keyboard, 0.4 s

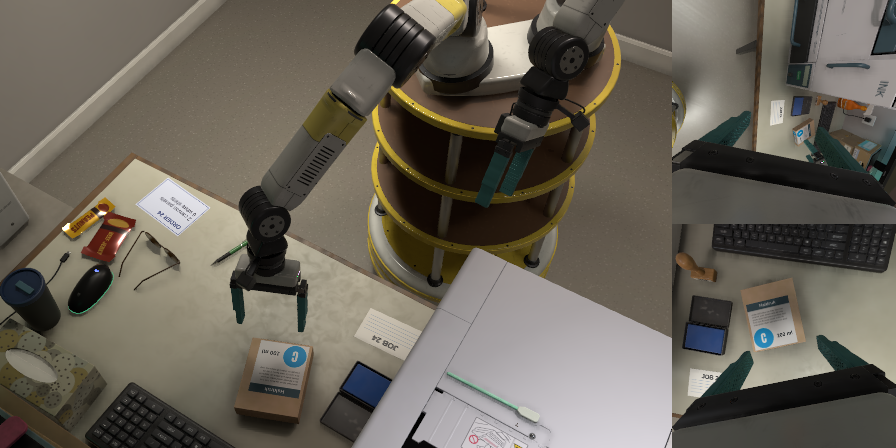R -165 1241 666, -5 97 -26, -99 0 17, 109. L 255 1037 805, -33 82 -47, -52 -57 -64, 110. Camera 2062, -3 81 58, 100 3 0

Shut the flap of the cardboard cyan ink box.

R> a7 r34 w35
